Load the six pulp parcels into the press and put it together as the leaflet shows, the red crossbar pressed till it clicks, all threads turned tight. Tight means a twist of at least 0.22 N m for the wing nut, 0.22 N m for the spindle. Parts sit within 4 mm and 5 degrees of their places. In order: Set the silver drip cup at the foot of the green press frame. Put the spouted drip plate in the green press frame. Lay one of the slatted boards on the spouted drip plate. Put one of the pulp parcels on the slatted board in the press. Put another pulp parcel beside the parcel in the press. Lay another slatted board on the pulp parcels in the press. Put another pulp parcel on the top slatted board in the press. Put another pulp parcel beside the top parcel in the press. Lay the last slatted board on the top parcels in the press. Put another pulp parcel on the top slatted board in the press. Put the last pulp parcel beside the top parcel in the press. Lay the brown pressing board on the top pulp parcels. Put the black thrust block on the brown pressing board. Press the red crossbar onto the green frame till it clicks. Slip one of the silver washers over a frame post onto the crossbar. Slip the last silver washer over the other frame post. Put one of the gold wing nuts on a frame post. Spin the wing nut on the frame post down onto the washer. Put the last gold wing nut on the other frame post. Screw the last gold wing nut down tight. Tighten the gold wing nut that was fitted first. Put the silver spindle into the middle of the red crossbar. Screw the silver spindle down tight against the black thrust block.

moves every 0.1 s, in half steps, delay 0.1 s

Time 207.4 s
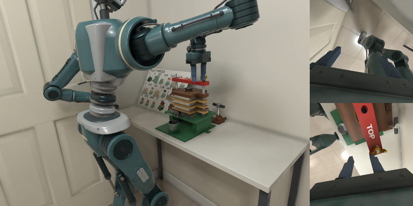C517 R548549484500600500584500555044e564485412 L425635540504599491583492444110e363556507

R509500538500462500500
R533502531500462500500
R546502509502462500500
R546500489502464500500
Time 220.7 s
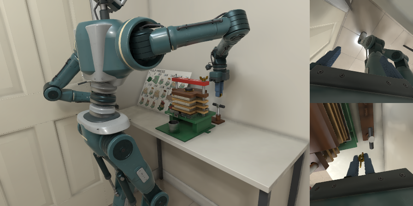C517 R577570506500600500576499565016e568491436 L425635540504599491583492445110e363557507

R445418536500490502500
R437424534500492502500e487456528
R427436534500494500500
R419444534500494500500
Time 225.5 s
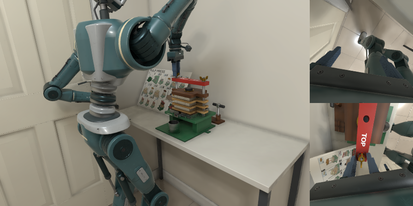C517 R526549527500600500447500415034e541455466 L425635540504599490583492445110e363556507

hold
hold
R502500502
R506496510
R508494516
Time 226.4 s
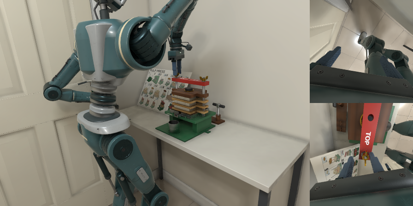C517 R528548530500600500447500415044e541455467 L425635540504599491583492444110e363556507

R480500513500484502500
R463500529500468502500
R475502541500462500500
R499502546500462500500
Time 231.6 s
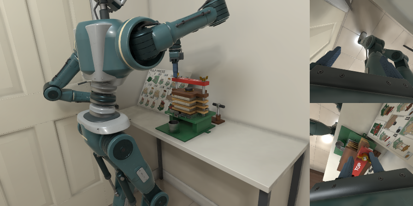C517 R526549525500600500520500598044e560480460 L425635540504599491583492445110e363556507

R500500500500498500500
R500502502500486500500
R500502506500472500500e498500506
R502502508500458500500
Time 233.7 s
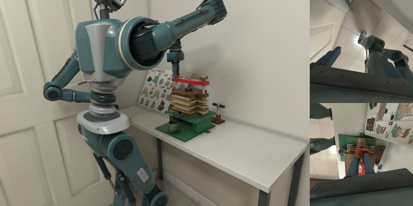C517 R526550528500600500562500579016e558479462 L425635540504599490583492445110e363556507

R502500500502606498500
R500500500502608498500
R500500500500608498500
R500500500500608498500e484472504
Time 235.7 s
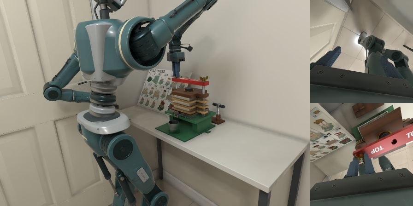C517 R526551528500600500543500410017e550465464 L425635540504599491583492445110e363556507

R500498500
hold
R500486500
R500462500
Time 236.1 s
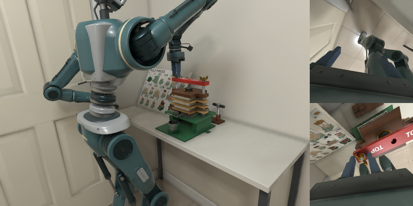C517 R526550528500600500542500409035e550465464 L425635540504599491583492445110e363556507

R508450492500484500500
R517454478500458500500
R527472467500438500500
R531488463500428502500
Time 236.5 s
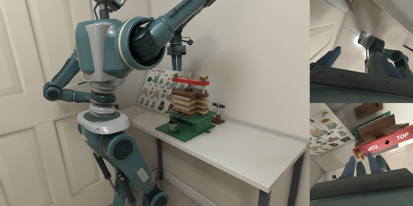C517 R528541526500600500554500416035e551463459 L425635540504599490583492445110e363556507

R531498461498426502500e527518455
R531500461498426500500e523516457
R531500463500424500500e523520453
R531500461500424500500e521522453
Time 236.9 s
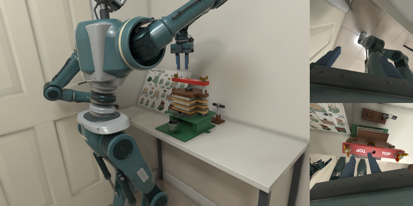C517 R535540517500600500590500456035e557466448 L425635540504599490583492445110e363556507

R531500461500424500500e519524455
R531500463498426502500e517522454
R531502463498424502500e515522454
R531500463500424500500
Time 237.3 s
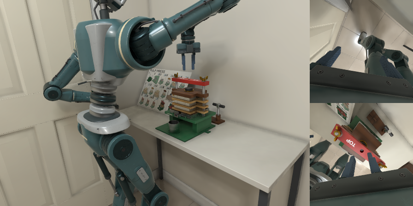C517 R543540508500600500598500517035e562472436 L425635540504599490583492445110e363556507

R531500461500426500500
R531500461500426500500
R531502463498424500500
R529502465498424500500
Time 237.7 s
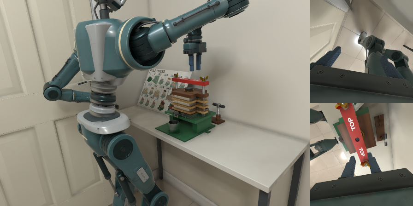C517 R549540501500600501579500561035e564476428 L425635540504599490583492444110e363556507

R527506467500426502500e501516462
R525508471500428502500
R519512477500436500500
R510516486500450500500
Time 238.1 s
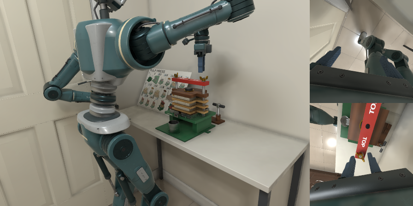C517 R555541494500600500534500594035e565481419 L425635540504599491583492445110e363556507

R504514494500468500500
hold
hold
hold
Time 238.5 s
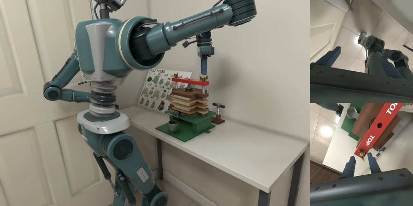C517 R556543492500600501510499600035e565483417 L425635540504599491583492445110e363556507

hold
hold
R500502502
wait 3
R500506498498512500500
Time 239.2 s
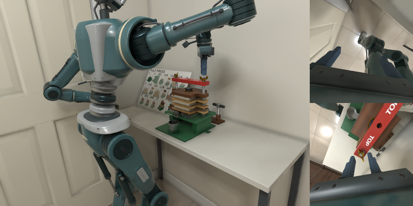C517 R556544492500600501510499599035e565483418 L425635540504599490583492445110e363556507

R500512498498524500500
R500518498500530500500
R498520498500530500500
R500524498500518500500
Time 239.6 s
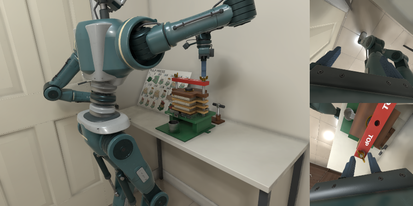C517 R556546492500600500524500597035e565484418 L425635540504599490583492445110e363556507

R500524500500506500500
R500516500e500498502
hold
hold
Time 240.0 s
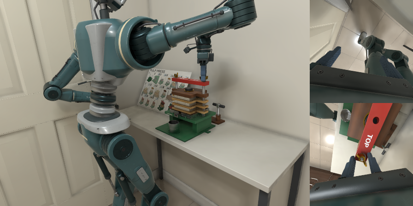C517 R556550491500600500533500595035e566485418 L425635540504599491583492445110e363556507

R500500500500500500466
hold
hold
hold
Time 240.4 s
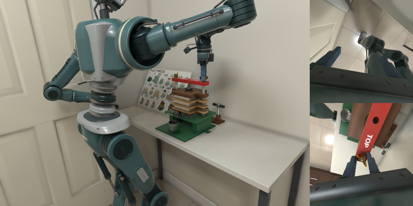C517 R556550491500600500533500595026e566485418 L425635540504599491583492445110e363556507

hold
hold
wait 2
R500500498500530498500
R500500498500560498500
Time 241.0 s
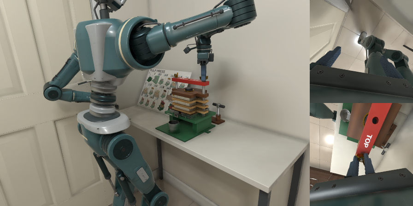C517 R556550492500600500535500594016e566485418 L425635540504599490583492445110e363556507

R500500498500582498500
R500500498500594500500e496488502
R500500498500600498500
R500500498500602498500
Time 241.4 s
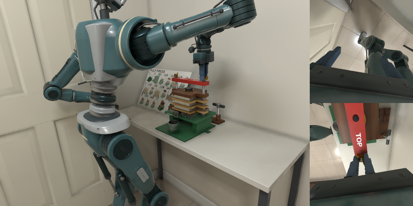C517 R556551492500600500577500564016e565484418 L425635540504599490583492445110e363556507

R498500498500604498500
R498500498500602498500
R498500498500604500500e496486502
R498500498500604500500
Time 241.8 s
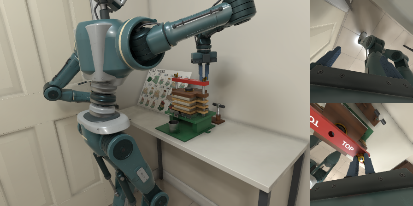C517 R556551492500600500599500487017e565481419 L425635540504599490583492445110e363556507

R498500500500606500500
R498500500500606500500
R498500498500594500500e496486504
R498500498500578498500
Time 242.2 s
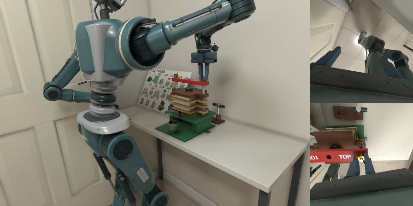C517 R556551492500600500572500430017e564480419 L425635540504599491583492444110e363556507

R498500498500550498500
R498500498500524500500
hold
hold
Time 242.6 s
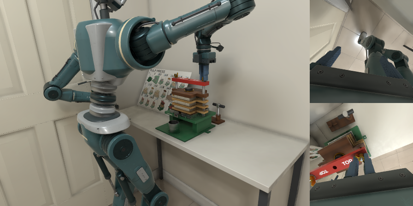C517 R556551492500600500545500411017e564479419 L425635540504599490583492445110e363556507

R498500498500508500517
hold
R500500500
hold
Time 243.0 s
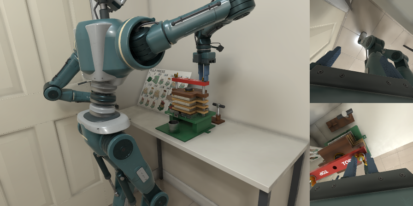C517 R556551491500600500543500410031e564479419 L425635540504599491583492444110e363556507

R502486502
R502460502500504500500
R512442512500518500512
R527440531500542500500
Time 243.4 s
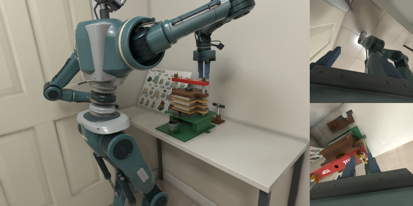C517 R556547492500600500541500409034e563477419 L425635540504599490583492445110e363556507

R539460545498560500500
R547490551500572498500e497480552
R547522547500576498500
R543546541500576498500
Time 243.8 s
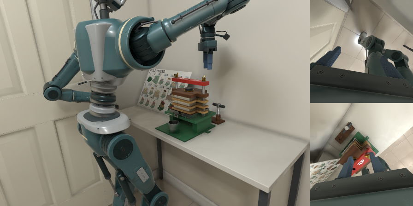C517 R565539501500600500494500400046e562473429 L425635540504599490583492445110e363556507

R539568535500574498500
R537586531500570498500
R533598525502566498500
R529602521502562498500e515558536
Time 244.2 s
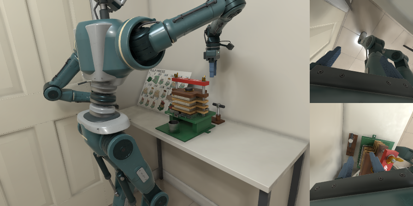C517 R572552508500600499449499414046e564477437 L425635540504599491583492445110e363556507

R525600521502558498500
R525598521502558500500
R524584517500550500500
R518566513500540498500
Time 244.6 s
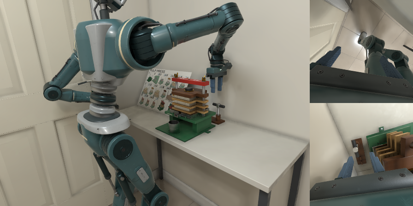C517 R579574513500600500416500446046e566489446 L425635540504599491583492445110e363556507

R510542508502526498500
R504518504
hold
R500498500
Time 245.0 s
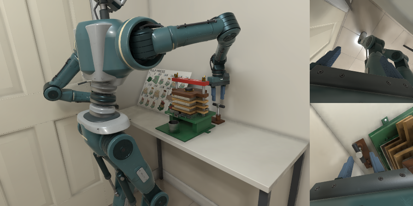C517 R581584515500600500407500464046e566495450 L425635540504599491583492444110e363556507

hold
R502508502500500500496
R506526504
R508536506
R508536504
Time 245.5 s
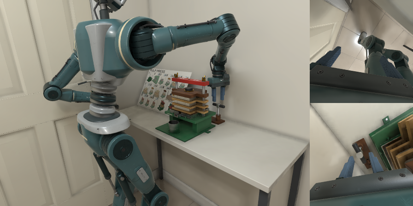C517 R582586515500600500407500464042e566496451 L425635540504599491583492444110e363556507

R504532504
R500530502
R500522500
hold
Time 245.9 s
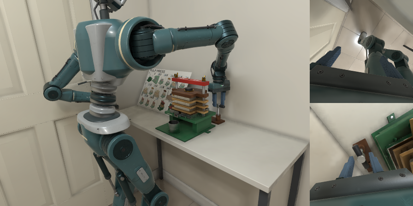C517 R583594516500600500407500464042e566502454 L425635540504599491583492445110e363556507

R500502500
R500500500500502500460
R500500500500502500460
R500500500500500500462
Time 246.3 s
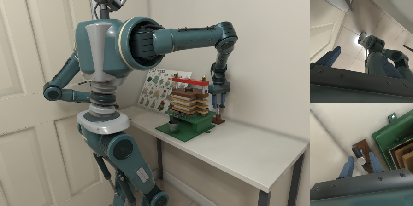C517 R583595516500600500406500465038e566502454 L425635540504599491583492445110e363556507

hold
hold
hold
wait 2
R500472500
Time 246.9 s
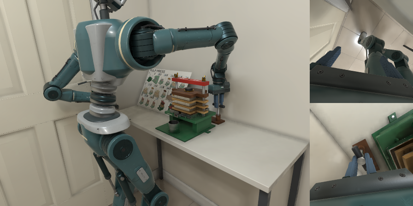C517 R583595516500600500406500465021e566502454 L425635540504599491583492445110e363556507

R500444500500498500500
R496416502500490500500
R488402500498478500500
R476400497498456500500
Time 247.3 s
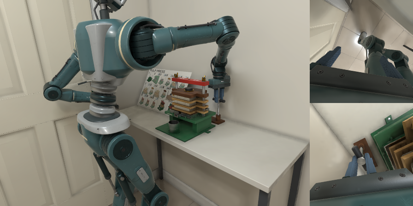C517 R582582516500600500408500460021e566493450 L425635540504599490583492445110e363556507

R464404495500436502500
R458408497500426502500
R458410497500424502500e493454478
R458414495498424502500
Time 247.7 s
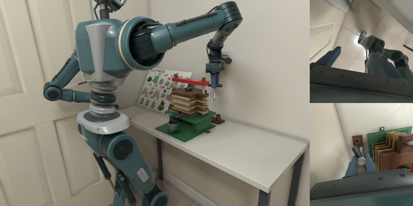C517 R575563515500600500432500427021e566485445 L425635540504599490583492445110e363556507

R458414495498424502500
R458416495500422500500
R458422495500424500500
R456430493500424502500
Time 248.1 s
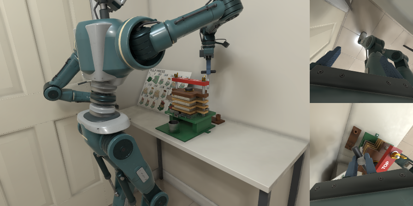C517 R566545514500600500483500401021e564477441 L425635540504599491583492444110e363556507

R454440491498424502500
R452454487498424502500
R452464487500424502500e494488488
R450476483500424502500e496492486
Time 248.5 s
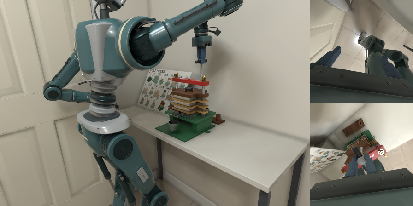C517 R556532512500600500539500408021e563473438 L425635540504599490583492445110e363556507

R451484481500426500500e500498488
R449492481500426500500e502502490
R451498481500430502500e502504492
R458500483498442502500e502504494
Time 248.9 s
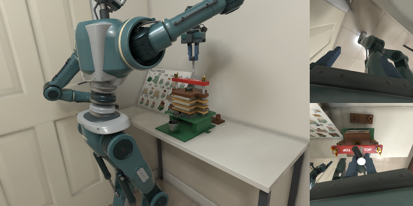C517 R544528507501600500586499449021e562473435 L425635540504599491583492445110e363556507

R470500487500456502500e502506498
R484500494500476502500e500502498
R496500498500492500500
hold
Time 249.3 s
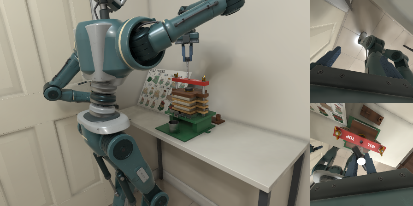C517 R539528505500600500596500474021e563473434 L425635540504599491583492444110e363556507

hold
R508502514
R513506528
R513510526498500500500
